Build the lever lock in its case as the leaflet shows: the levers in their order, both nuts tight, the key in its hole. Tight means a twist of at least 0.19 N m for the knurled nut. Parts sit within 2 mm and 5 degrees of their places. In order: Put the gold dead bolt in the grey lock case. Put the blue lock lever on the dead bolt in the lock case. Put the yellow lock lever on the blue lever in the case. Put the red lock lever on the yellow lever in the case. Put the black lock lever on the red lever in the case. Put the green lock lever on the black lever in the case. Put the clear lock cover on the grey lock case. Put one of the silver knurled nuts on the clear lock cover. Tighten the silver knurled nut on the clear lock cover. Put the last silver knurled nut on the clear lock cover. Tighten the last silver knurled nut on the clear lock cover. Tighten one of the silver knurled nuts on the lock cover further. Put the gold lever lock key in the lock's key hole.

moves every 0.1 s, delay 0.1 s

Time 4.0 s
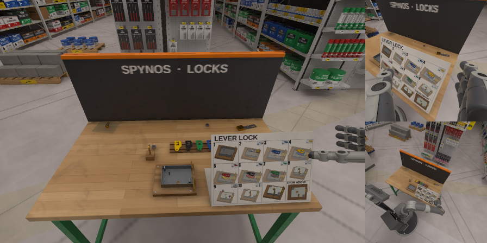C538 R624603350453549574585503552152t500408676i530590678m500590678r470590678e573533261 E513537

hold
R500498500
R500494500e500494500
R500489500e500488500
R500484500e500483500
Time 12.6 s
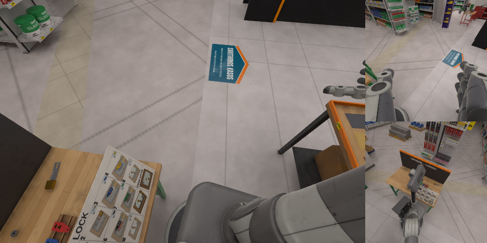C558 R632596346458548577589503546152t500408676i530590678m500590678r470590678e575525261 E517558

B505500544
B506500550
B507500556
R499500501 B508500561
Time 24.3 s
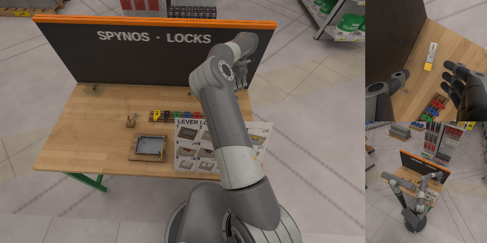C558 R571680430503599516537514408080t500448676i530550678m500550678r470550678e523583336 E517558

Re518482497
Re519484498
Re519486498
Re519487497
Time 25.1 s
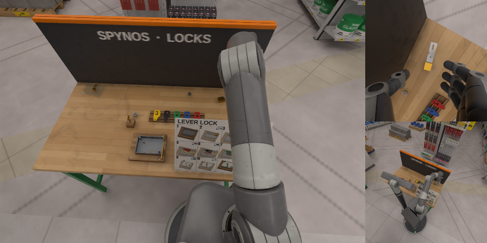C558 R571680430503599516537514408080t500448676i530550678m500550678r470550678e539571333 E517558

Re520493498
Re520494498
Re518496498
R500500500
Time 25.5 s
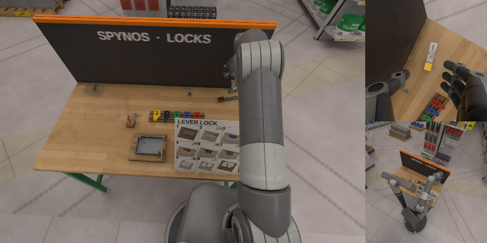C558 R571680430503599516537514408080t500448676i530550678m500550678r470550678e547568332 E517558

hold
hold
hold
hold
R500500499500494499500
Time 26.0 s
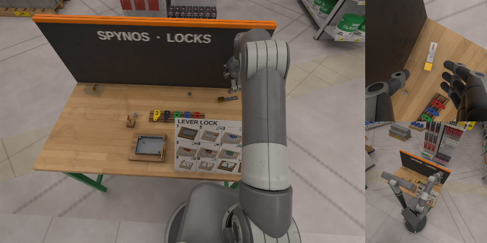C558 R571680430503599516537514408080t500448676i530550678m500550678r470550678e548568332 E517558

R500501498500486498500
R500502496500475496500
R500503495501464493500
R500504493501455491500
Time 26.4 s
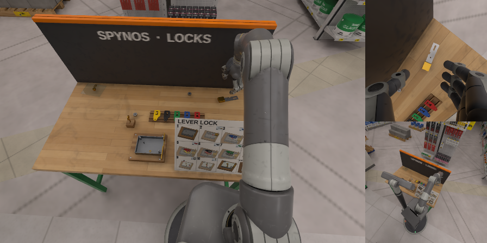C558 R570680429503598517563512423080t500448676i530550678m500550678r470550678e551566330 E517558

R499504493501449490500e520490492
R500504493501447490500
R500504493501447489500
R498505496500447489500
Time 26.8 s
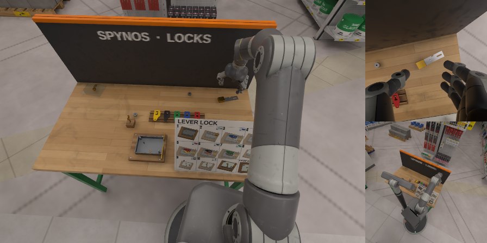C558 R570682426503598522599499490080t500448676i530550678m500550678r470550678e559562327 E517558

R497507498498447488500
R499509501497447489500
R499509503496447489500
R498509504496448490500
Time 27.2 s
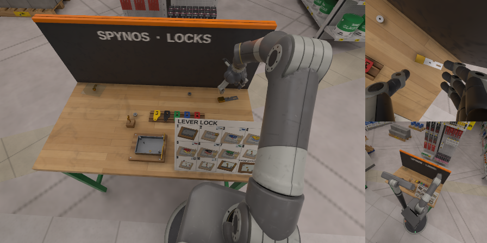C558 R570685425503598521573484566080t500448676i530550678m500550678r470550678e566565328 E517558

R497509504495449491500
R498509505496450491500
R498509505496451492500
R498509504496452493500e516520506
